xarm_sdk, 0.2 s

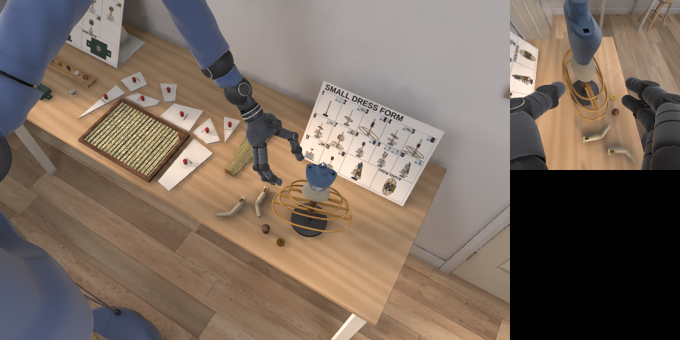R -185 -848 1038, -71 -4 -70, -8 100 2, 90, tips 0 -57 177, 15 56 179, -15 55 178. Base. Camera -600 -327 2087, 38 -36 -85, -69 -73 0
arm.set_servo_cartesian([-185.4, -848.1, 1038.1, 178.1, -45.6, -173.8])
arm.set_gripper_position(502)
arm.move_thumb(0.0, -57.1, 176.6)
arm.move_index(15.2, 55.9, 178.5)
arm.move_middle(-15.2, 55.0, 178.3)
base.move(0.0, 0.0, 0.0)

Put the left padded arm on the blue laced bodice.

arm.set_servo_cartesian([-173.6, -854.1, 1016.5, 177.0, -42.6, -182.5])
arm.set_gripper_position(506)
arm.move_thumb(0.0, -57.2, 176.6)
arm.move_index(15.2, 56.2, 178.5)
arm.move_middle(-15.2, 55.3, 178.4)
